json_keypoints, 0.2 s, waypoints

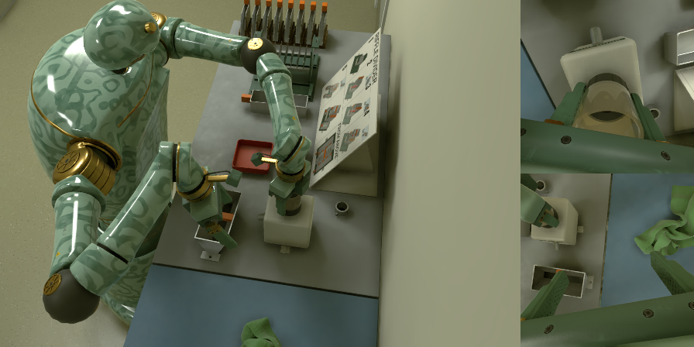R 420 -267 291, 40 6 -91, 30 -95 7, 110. L 527 -88 135, 0 1 -100, 44 90 1, 57. Base. Camera 617 -854 1238, -13 60 -79, 98 18 -2
{"right": {"points": [372.1, -273.7, 401.1, 400.4, -204.8, 286.8, 439.9, -328.3, 296.0]}, "left": {"points": [527.2, -89.4, 254.9, 544.0, -53.7, 135.2, 510.1, -123.0, 134.7]}, "base": [0.0, 0.0, 0.000]}

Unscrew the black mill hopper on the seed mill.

{"right": {"points": [372.8, -275.0, 400.6, 401.1, -205.9, 286.3, 440.6, -329.4, 295.3]}, "left": {"points": [526.6, -92.7, 255.9, 526.8, -55.9, 136.3, 533.5, -126.5, 135.6]}}
